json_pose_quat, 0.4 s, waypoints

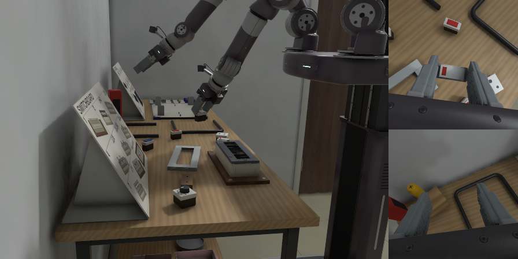R 667 -294 287, 75 -19 -63, -26 -97 -1, 68. L 446 -161 149, 33 -55 -77, -86 -51 -1, 44. Base. Camera 663 1102 398, -15 -96 -25, -99 15 2
{"right": {"position": [0.667, -0.294, 0.287], "rotation": [0.051, 0.894, -0.121, 0.428], "gripper": 0.068}, "left": {"position": [0.446, -0.161, 0.149], "rotation": [0.166, 0.818, -0.464, 0.298], "gripper": 0.044}, "base": [0.000, 0.000, 0.000]}

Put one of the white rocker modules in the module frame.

{"left": {"position": [0.393, -0.011, 0.158], "rotation": [0.214, 0.736, -0.585, 0.265], "gripper": 0.032}}
